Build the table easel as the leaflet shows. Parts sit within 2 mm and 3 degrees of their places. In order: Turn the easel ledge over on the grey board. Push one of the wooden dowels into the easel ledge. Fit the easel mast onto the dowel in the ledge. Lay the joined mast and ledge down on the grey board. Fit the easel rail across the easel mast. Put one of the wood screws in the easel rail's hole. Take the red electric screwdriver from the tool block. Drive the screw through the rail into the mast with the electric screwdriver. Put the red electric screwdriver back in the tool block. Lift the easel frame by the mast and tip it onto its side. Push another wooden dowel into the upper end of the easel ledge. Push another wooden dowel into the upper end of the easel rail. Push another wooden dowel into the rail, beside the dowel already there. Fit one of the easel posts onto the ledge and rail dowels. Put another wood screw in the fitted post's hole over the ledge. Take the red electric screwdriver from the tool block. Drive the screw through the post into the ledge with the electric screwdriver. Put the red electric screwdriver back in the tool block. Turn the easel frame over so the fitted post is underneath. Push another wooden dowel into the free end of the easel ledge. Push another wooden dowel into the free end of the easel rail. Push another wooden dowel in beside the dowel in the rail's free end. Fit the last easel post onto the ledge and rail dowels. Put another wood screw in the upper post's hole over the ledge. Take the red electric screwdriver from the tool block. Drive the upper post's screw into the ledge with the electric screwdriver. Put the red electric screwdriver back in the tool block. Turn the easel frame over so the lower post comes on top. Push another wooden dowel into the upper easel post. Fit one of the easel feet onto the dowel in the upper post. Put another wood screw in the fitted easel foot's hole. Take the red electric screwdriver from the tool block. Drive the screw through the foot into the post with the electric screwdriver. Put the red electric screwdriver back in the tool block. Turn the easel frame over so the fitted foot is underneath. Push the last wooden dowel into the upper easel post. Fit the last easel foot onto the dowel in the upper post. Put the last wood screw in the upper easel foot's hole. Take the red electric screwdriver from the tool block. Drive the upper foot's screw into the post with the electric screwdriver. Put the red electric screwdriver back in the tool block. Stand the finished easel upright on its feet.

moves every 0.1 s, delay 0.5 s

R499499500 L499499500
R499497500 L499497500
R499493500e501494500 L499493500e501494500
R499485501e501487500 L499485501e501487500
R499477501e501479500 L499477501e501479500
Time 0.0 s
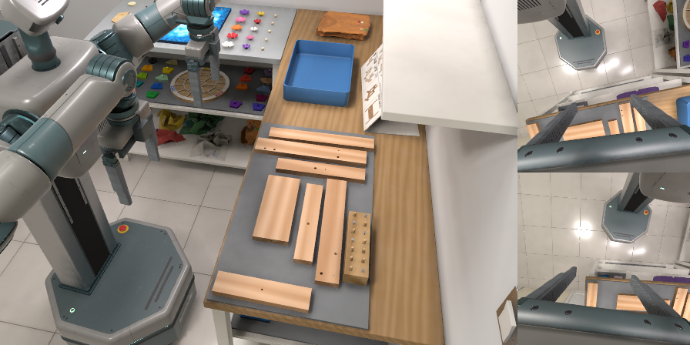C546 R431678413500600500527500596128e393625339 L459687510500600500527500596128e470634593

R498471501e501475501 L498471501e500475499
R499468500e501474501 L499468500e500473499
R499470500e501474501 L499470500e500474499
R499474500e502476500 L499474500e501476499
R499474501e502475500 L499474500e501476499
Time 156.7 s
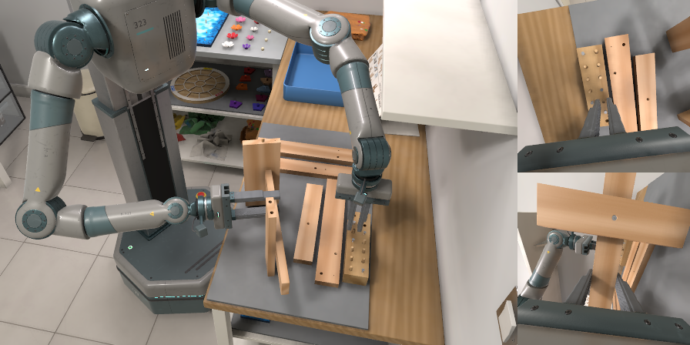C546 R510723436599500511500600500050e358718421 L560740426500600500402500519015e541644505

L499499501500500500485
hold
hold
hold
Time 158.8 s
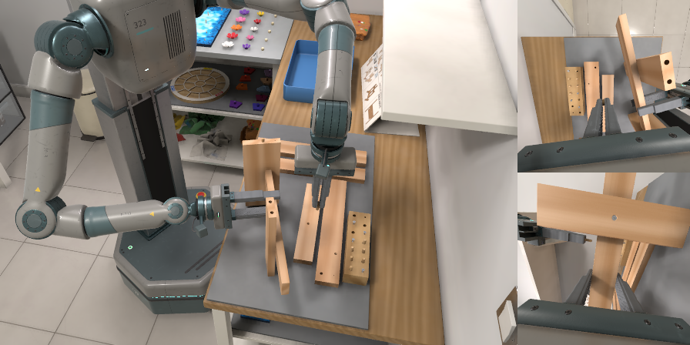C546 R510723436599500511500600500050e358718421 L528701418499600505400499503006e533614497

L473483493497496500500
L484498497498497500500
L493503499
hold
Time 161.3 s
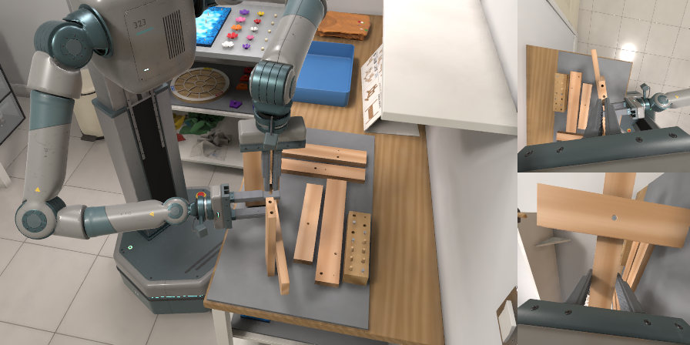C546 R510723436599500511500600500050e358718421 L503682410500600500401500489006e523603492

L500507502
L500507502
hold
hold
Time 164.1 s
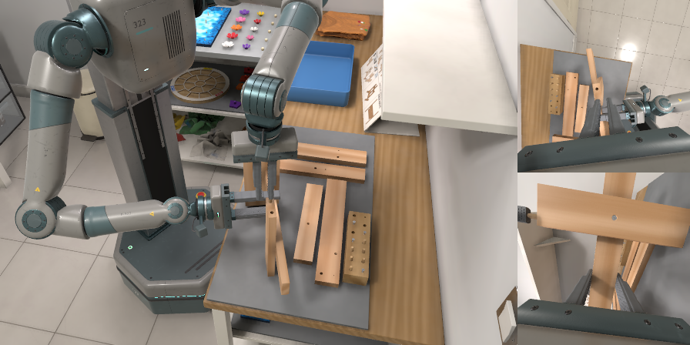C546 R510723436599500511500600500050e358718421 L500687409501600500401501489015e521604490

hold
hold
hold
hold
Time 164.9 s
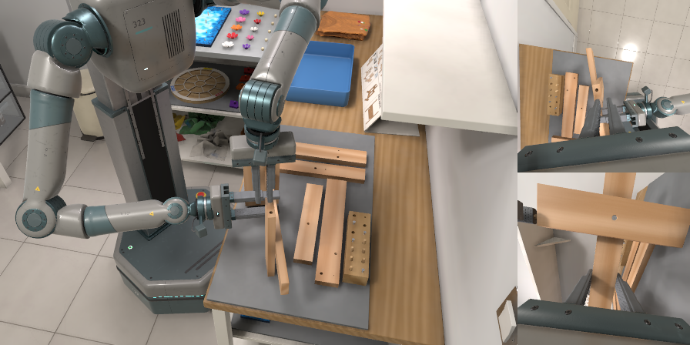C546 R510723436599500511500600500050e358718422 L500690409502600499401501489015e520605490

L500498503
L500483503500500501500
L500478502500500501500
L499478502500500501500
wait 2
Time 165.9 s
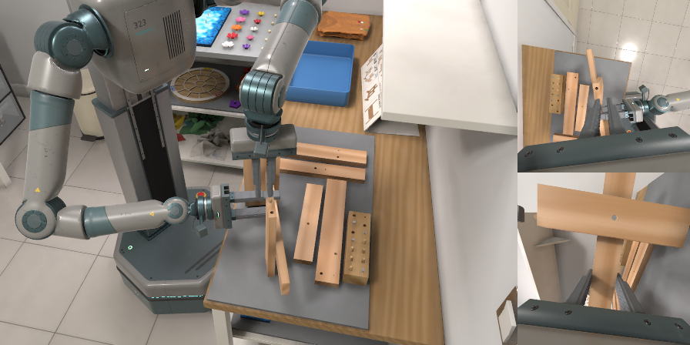C546 R510723436599500511500600500050e358718421 L499684409500600500401500489015e520602491

R504499505500499500500 B500500496
R506499507500498500500 B500500492
R509499510500498500500 B500500489
R511499512500497500500 B500500486
R513499514500497500500 B500500484
R515499516500496500500 B500500482
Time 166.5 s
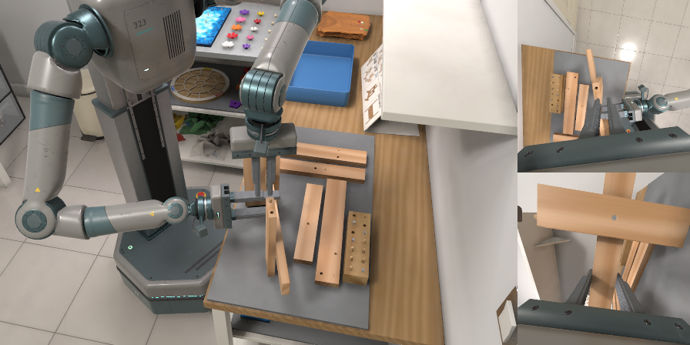C546 R510723436599500511500600500050e358718421 L499684409500600500401500490015e520602490

R516499518500496500500 B500500480
R518499520500495500500 B500500478
R519499521500495500500 B500500477
R520499522500494500500 B500500477
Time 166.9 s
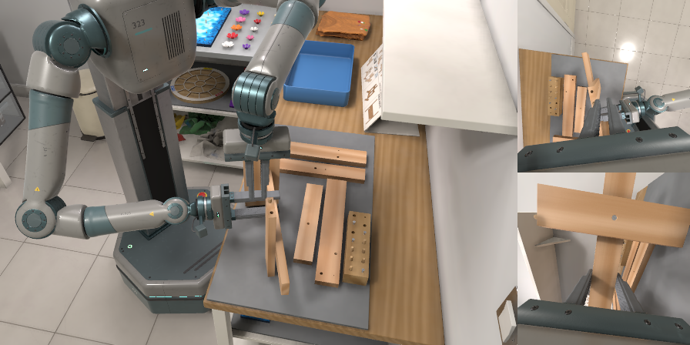C546 R510723436599500511500600500050e358718422 L495684406500600500400500493015e518602486

R520499522500494500500 B500500477
R520499522500494501500 B500500477
R520499521500495500500 B500500477
R519499520500495500500 B500500478
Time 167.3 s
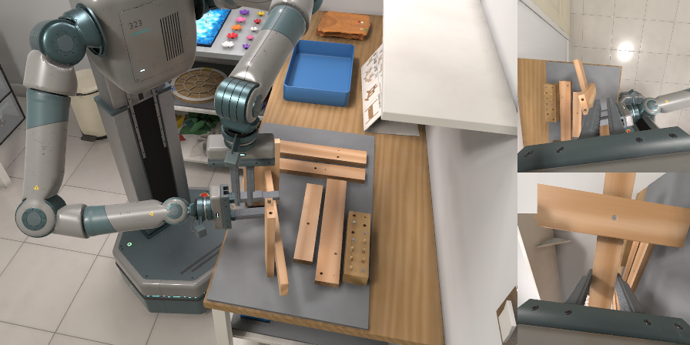C546 R509723435599500510500600500050e358718423 L486684401500600500400500499015e514602479

R518499519500495500500 B500500480
R516499517500496500500 B500500482
R514499516500496500500 B500500484
R512499514500497500500 B500500487
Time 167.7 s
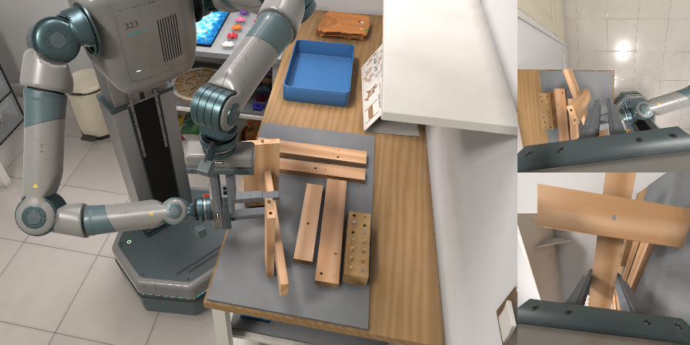C546 R509723435599500511500600500050e358717424 L477684396500600500400500506015e510602472

R509499511 B500500490
R507499509500498500500 B500500493
R505499506
hold
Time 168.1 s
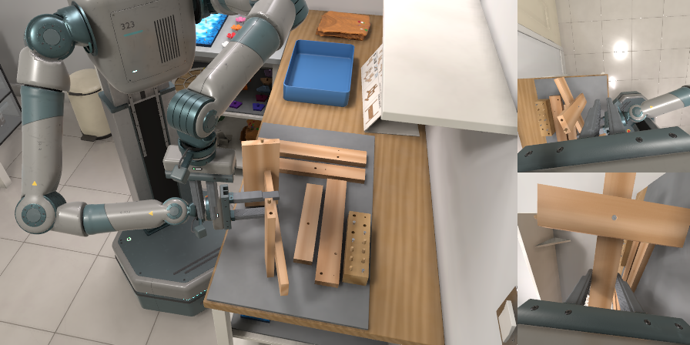C546 R509723435599500511500600500050e358716425 L468684392500600500401500511015e506602466

hold
hold
hold
R500498501
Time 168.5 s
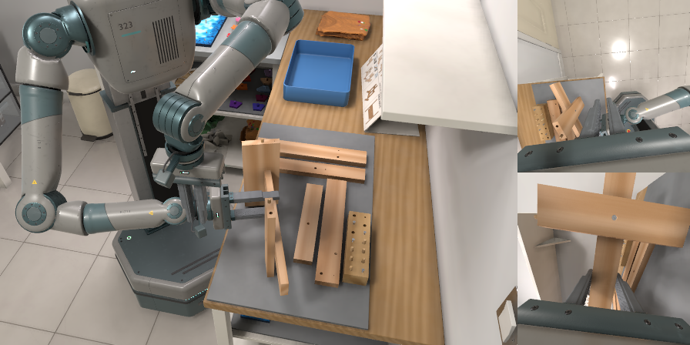C546 R509723435599500511500600500050e358716425 L464684390500600500401500514015e504602464

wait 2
L508490517500503499503
L515481533500506498500
L523472549499509498500
L525469556500512497500
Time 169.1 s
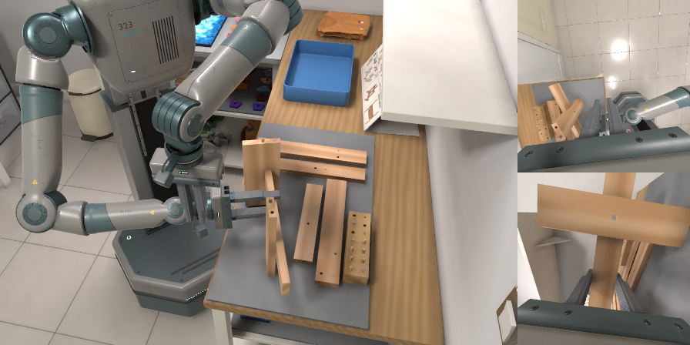C546 R510723436599500511500600500050e358716425 L464684390500600500401500514015e504602464

L527468559500515497500
L527468559500518495500
L528468559500521494500
L529469559500525493500e533474544
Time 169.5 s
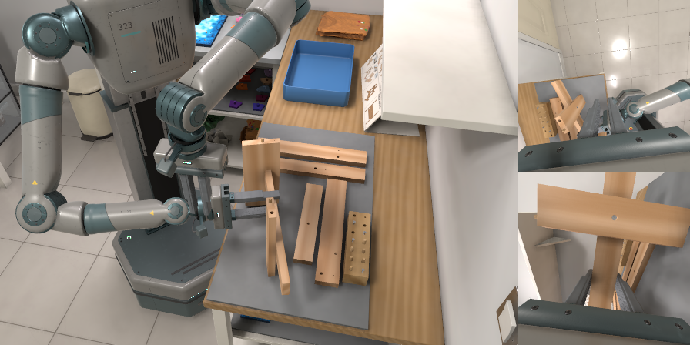C546 R510723436599500511500600500050e358716425 L468679398502600500402502520018e512596470

L530471557501530492500e531478544
L531475554501534491500e530483543
L529481546501536490500e528490539
L527486538500538490500e526495535
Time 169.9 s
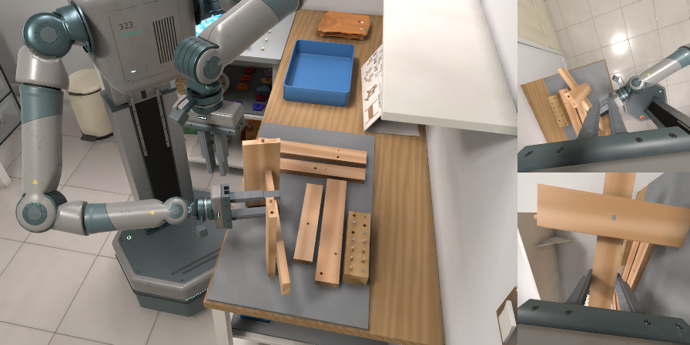C546 R510723436599500511500600500050e358716425 L477669418507600497408508539018e525585485

L524492529500538490500e523500529
L522497521500538490500
L520503513500538489500
L519509505500538489500
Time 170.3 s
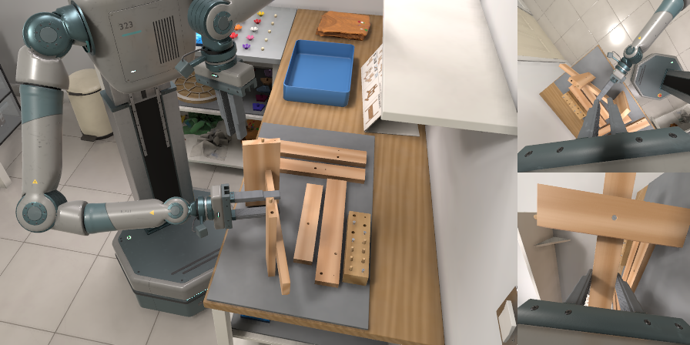C546 R510723436599500511500600500050e358716425 L487660436516598492430516570018e536578500

L518516497500538489500
L517524489500537490500e517523505
L518534478499534491500e515529498
L518543469499530492500e513534491
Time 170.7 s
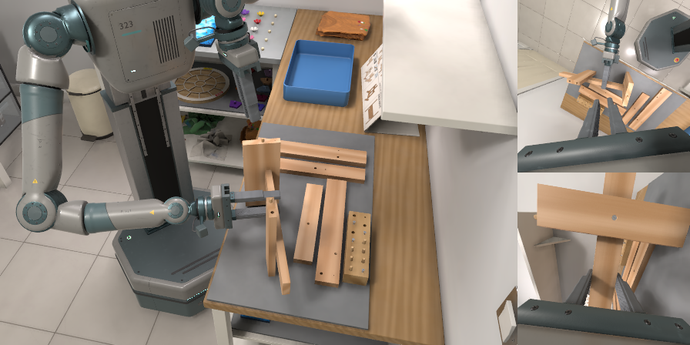C546 R510723436599500511500600500050e358716425 L495658444522596483471523593018e544578510

L518549463500520494500
L517551459500510497500
L517551458500499500500
L517551458500491502500
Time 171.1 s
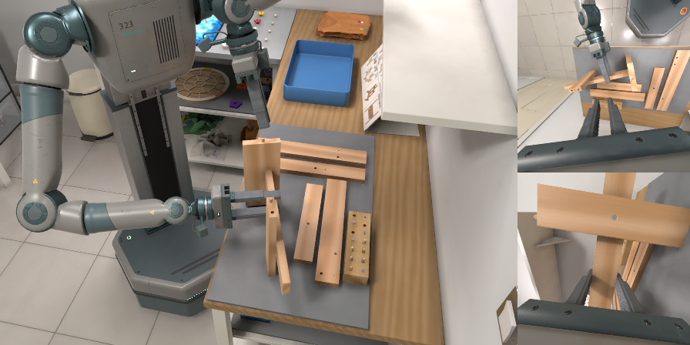C546 R510723436599500511500600500050e358716425 L502666441524593472516524596018e549585513

L518551460500483504500
L520551461500477506500e489539468
L522551462500470508500
L524549465499466509500
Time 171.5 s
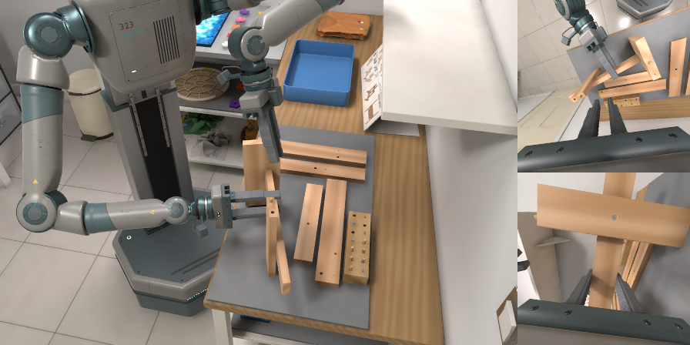C546 R510723436599500511500600500050e358716425 L509684428523592469534522591018e552599505

L526547470500463509500
L527543474500461510500
L529539479500460510500
L531535484500460510500
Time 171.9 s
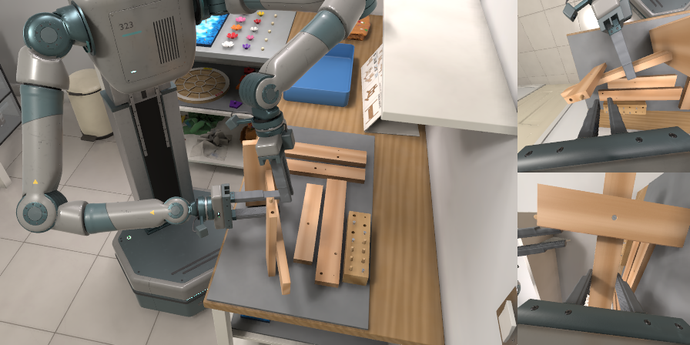C546 R510723436599500511500600500050e358716425 L516702414523594476510523597018e549612495

L534531490500461510500
L537527496500461510500
L543524504500461510500
L548520512500462509500
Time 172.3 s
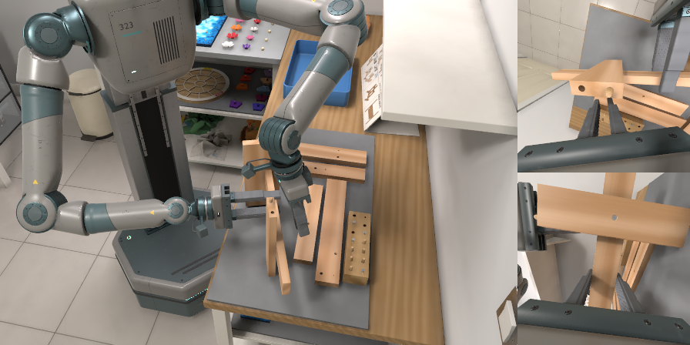C546 R510723436599500511500600500050e358716425 L525718404521597487465520591018e545626487

L553514521500465509500
L555507529500468508500
L554501536500474507500
L549497538500479505500e523500528
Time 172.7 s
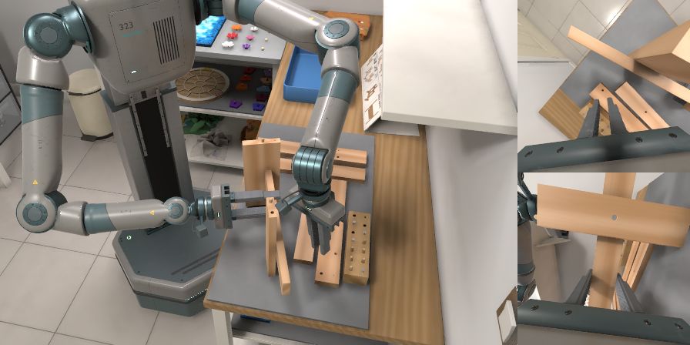C546 R510723436599500511500600500050e358716425 L538728402512599496425512565018e543637485

L535502531500487503500
L521508521500493502500
L508510510
L502506504500499500500
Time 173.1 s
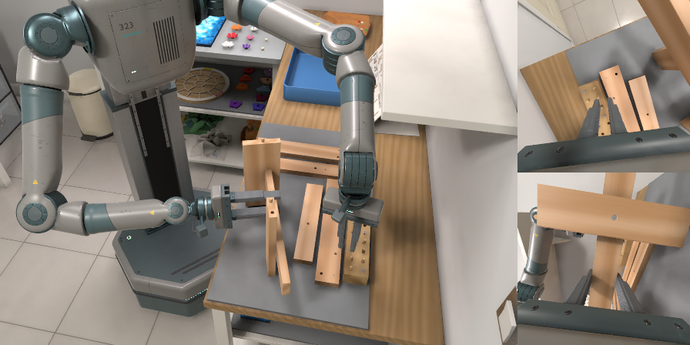C546 R510723436599500511500600500050e358716424 L557732410503600499405503531018e550641493

hold
R499498501
L499498502
hold
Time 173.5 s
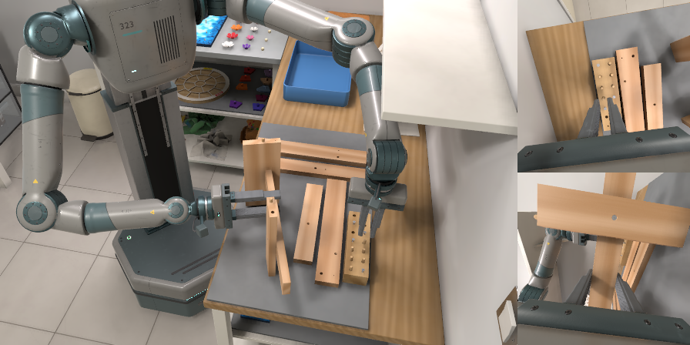C546 R510723436599500511500600500050e358716425 L567734419499600500402500519018e555642500

hold
hold
hold
hold
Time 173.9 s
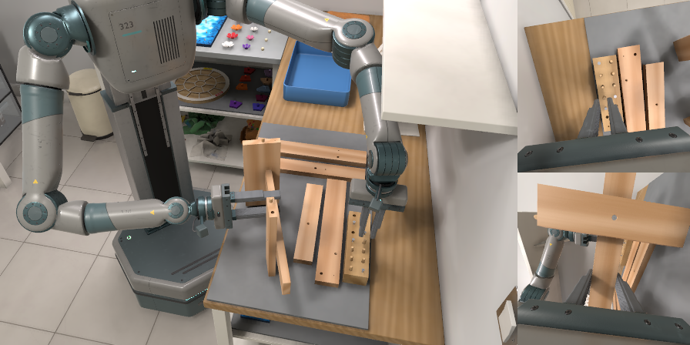C546 R510723436599500511500600500050e358716425 L567735419500600500402500519018e555642500

L498498500
L497498500
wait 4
L498507499
L497515498501500499500
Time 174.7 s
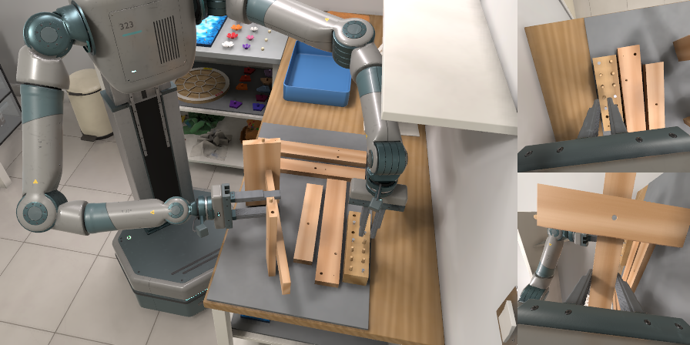C546 R510723436599500511500600500050e358716425 L567735419500600500402500519018e555642500

L497520498
L498517499
L499510500
L499504501
hold
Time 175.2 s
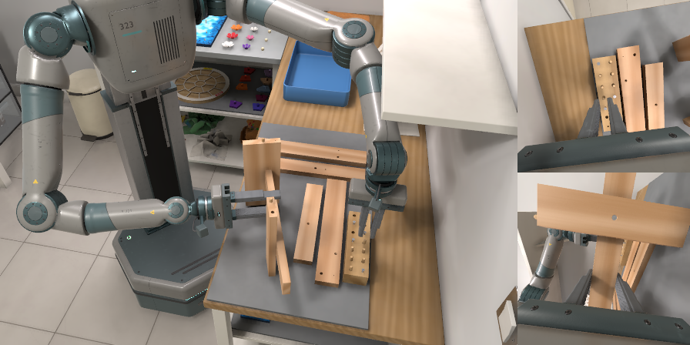C546 R510723436599500511500600500050e358716425 L566736418500600500402500519018e554644499

hold
L499498501500500500482
hold
hold
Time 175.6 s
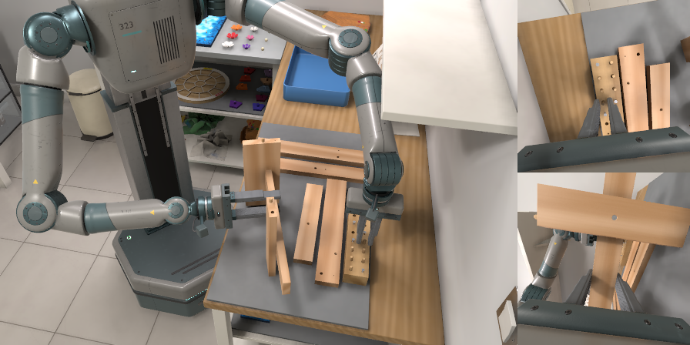C546 R510723436599500511500600500050e358716425 L566742418500600501402500519018e553646498

L499499501
L499496501
L499483501
L499470501501500499500
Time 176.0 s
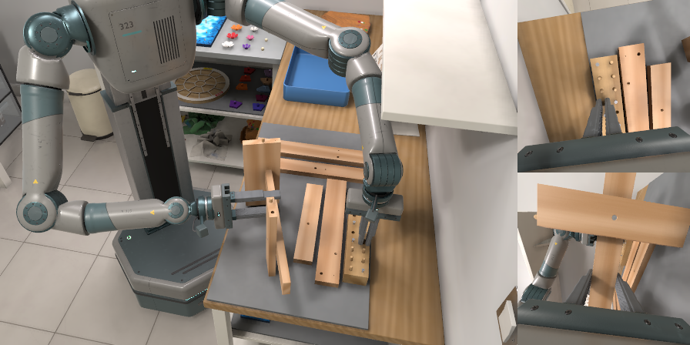C546 R510723436599500511500600500050e358716425 L566742418500600501402500519006e553646498

L499470502507501495500
L499479505513501491500
L497487505518502488500
L496488505519501487500
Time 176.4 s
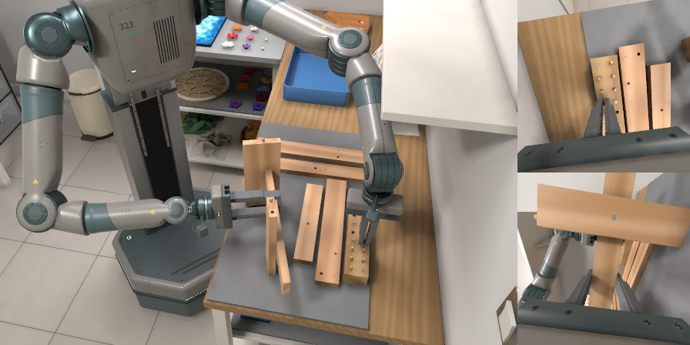C546 R510723436599500511500600500050e358716425 L566741418500600501402500519006e553646498

L493484504519501486500
L490479505519501485500
L482471504518500485500
L473464502516499486500
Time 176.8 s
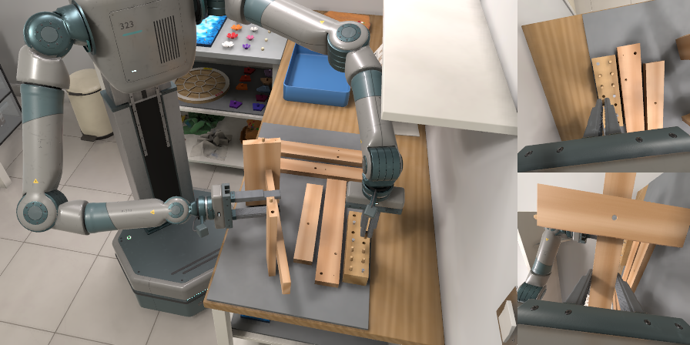C546 R510723436599500511500600500050e358716425 L566733419508599512402505521006e549641491

L463457499510496489500
L457453498503494493500
L453452496496493498500
L451452495491492502500
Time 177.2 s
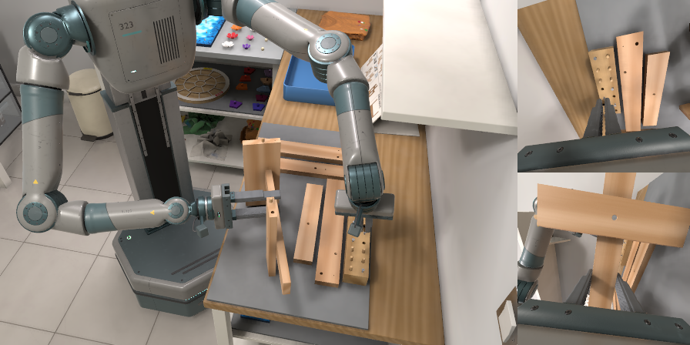C546 R510723436599500511500600500050e358716425 L563727420524591534404516524006e536640478

L450453492487491506500
L449454490485491509500
L449454487484491510500e509468513
L448455485483491511500
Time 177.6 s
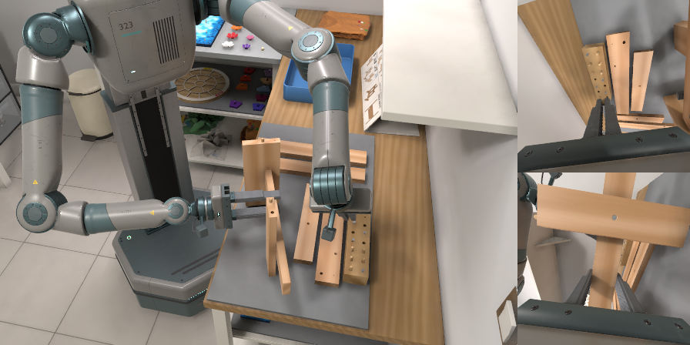C546 R510723436599500511500600500050e358716425 L549712418531586541405525520006e530631473

L448455482483491511500
L447456480484492511500
L448460478485493510500
L451467479486494510500
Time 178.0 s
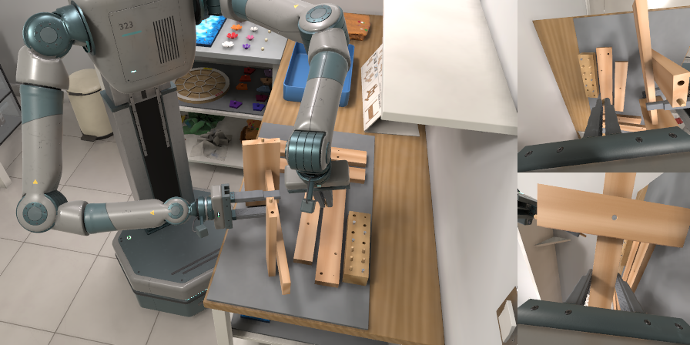C546 R510723436599500511500600500050e358716425 L532696414521593529402520507006e534618477

L462484484489495508500
L476501490492497506500
L489509496
hold
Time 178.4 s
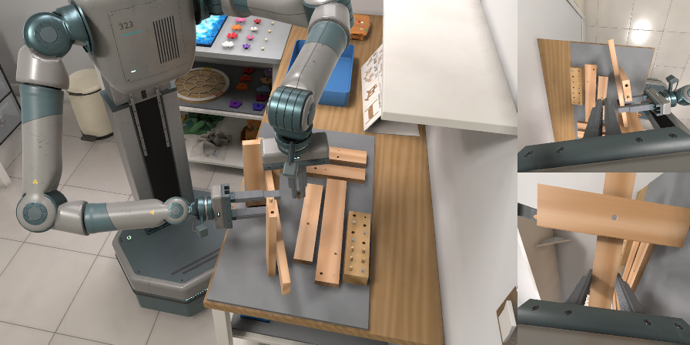C546 R510723436599500511500600500050e358716425 L515681407508599512401509495006e534609480

hold
L499499502499500500500
hold
hold
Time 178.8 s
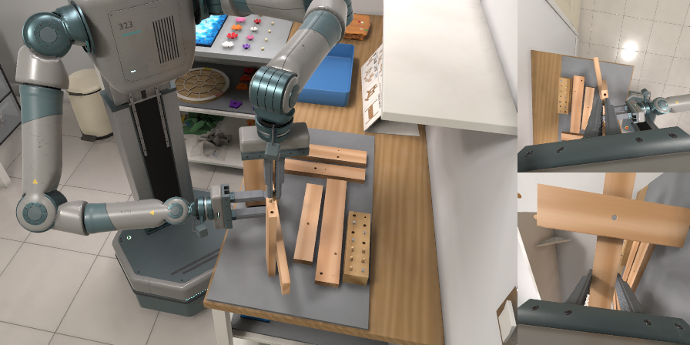C546 R510723436599500511500600500050e358716425 L504679402500600501401501490006e535609481

hold
L500499501
hold
L500503501
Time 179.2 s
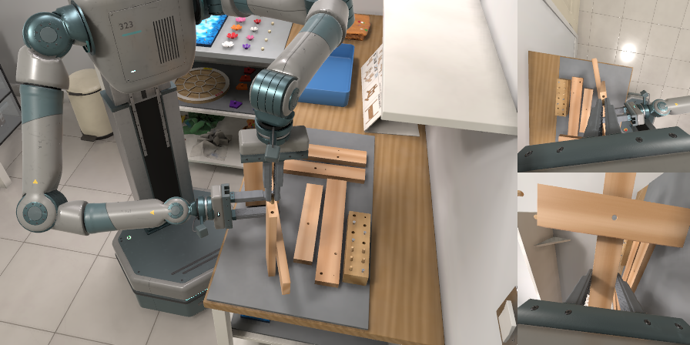C546 R510723436599500511500600500050e358716425 L504679402500600500401500490006e535610481

L500511501
L500516501
L500517501
L500513501
L500510502
L500507502
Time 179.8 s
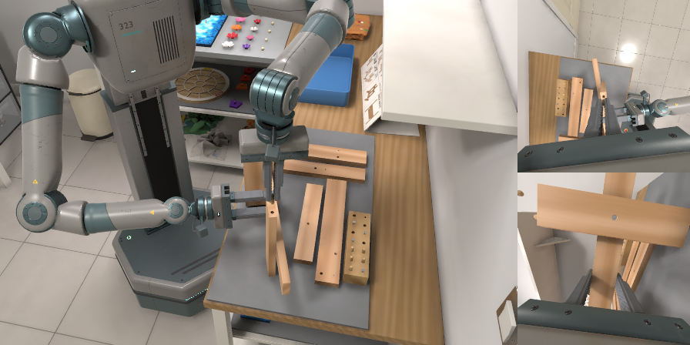C546 R510723436599500511500600500050e358716425 L504680402500600500401500490006e535610481

L500507502
L499507501
L499507501
L500506501
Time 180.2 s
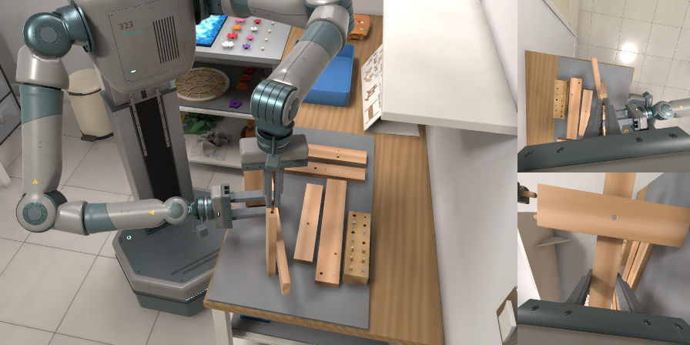C546 R510723436599500511500600500050e358716425 L504686401500600500401500490006e536613481

hold
hold
hold
hold
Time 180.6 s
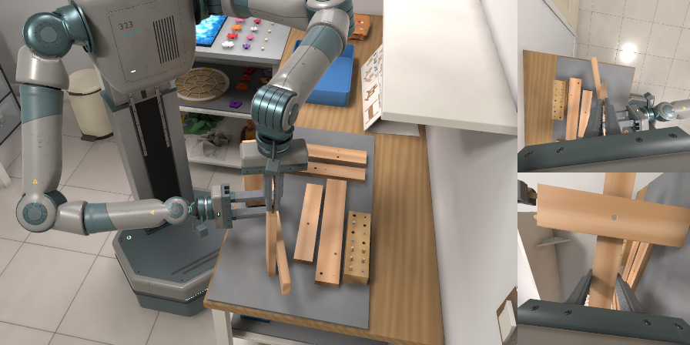C546 R510723436599500511500600500050e358716425 L504688402500600500401500490006e536615480

hold
L499500502500500500510
L499499502500500500509
hold
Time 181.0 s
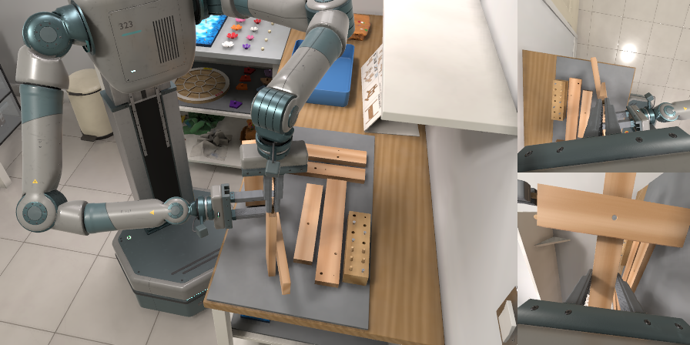C546 R510723436599500511500600500050e358716425 L504689402500600500401500490006e536615480

L500495502
L500488502
L499480502
L493482501
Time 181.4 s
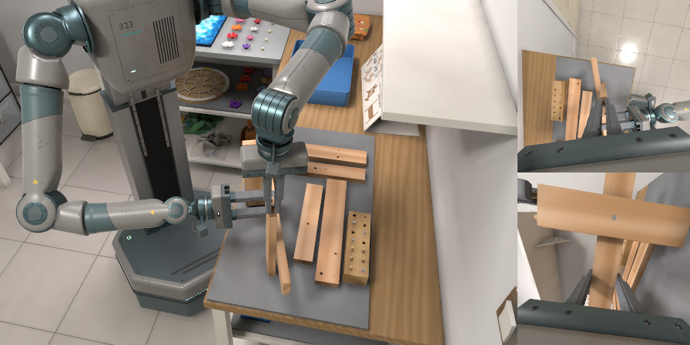C546 R510723436599500511500600500050e358716425 L504690402500600500401500490015e536615480

L487489500
L488500500
L493506500
L498509501
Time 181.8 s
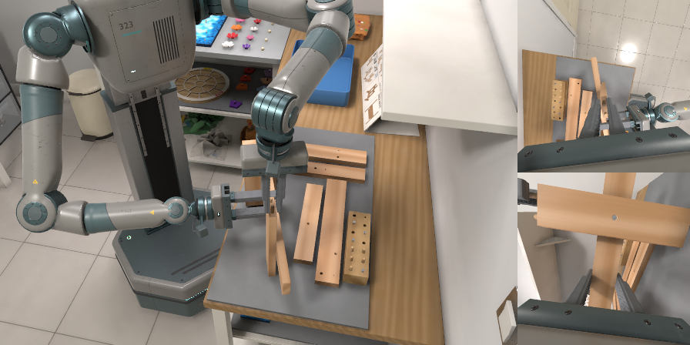C546 R510723436599500511500600500050e358716425 L505688402500600500401500490015e536614481

L499509502
L500508502
L499510502
L500512501
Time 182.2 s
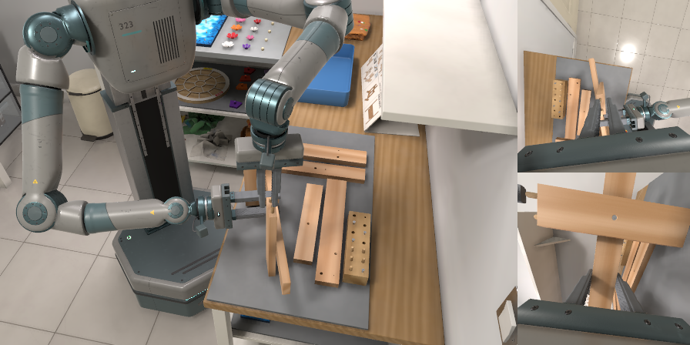C546 R510723436599500511500600500050e358716425 L501685401500600500401500490015e535613480

L499513501
L499515501
L499516502e498507496
L499518502
